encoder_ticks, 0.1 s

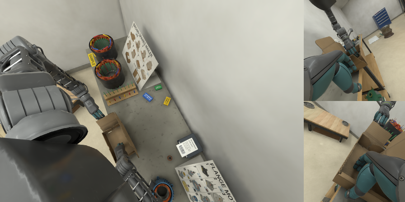R joints 12 8 -105 86 0 -48 21, 25 140 22, -2 -13 -99, 7 99 -13, 68, tips 15 3 124, 20 86 125, 4 86 125, -12 82 121. L joints -34 76 -50 76 -8 59 5, 24 440 74, 4 -34 -94, -6 94 -34, 42, tips 15 -18 124, 21 -75 125, 4 -75 125, -13 -75 122. Torso joints 613. Base. Head 55 69. Camera 192 46 931, 21 30 -93, 82 -57 0
2189,2140,856,3029,2051,1507,2293,68,15,3,124,20,86,125,4,86,125,-12,82,121,1663,2914,1480,2918,1962,2725,2106,42,15,-18,124,21,-75,125,4,-75,125,-13,-75,122,613,0,0,2048,2673,2830

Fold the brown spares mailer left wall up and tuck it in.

2187,2127,854,3003,2060,1491,2288,51,15,11,125,21,86,126,4,86,125,-12,82,121,1663,2984,1476,3079,1934,2594,2133,42,15,-18,124,21,-75,125,4,-75,125,-13,-75,122,612,0,0,2048,2673,2830
